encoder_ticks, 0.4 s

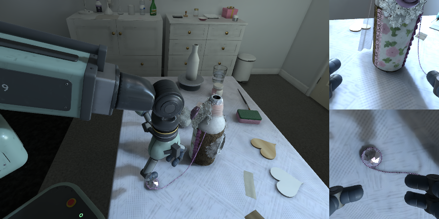R joints 38 73 13 1 -72 -32, 380 -428 829, 2 0 -100, 99 -11 2, 47, tips 0 -33 129, 12 32 130, -12 32 130. L joints -34 63 150 90 -36 -13, 536 -329 846, 26 -89 -37, -95 -31 6, 113, tips 0 66 145, 12 -64 146, -12 -64 146. Torso joints 690. Camera 137 -611 1274, 63 49 -60, 64 -77 4
2484,2881,13,2055,1226,1678,47,0,-33,129,12,32,130,-12,32,130,1665,2761,150,3067,1633,1900,113,0,66,145,12,-64,146,-12,-64,146,690

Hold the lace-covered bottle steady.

2469,2823,11,2054,1285,1786,48,0,-33,129,12,32,130,-12,32,130,1651,2725,196,3178,1589,1742,114,0,66,145,12,-65,146,-12,-65,146,690
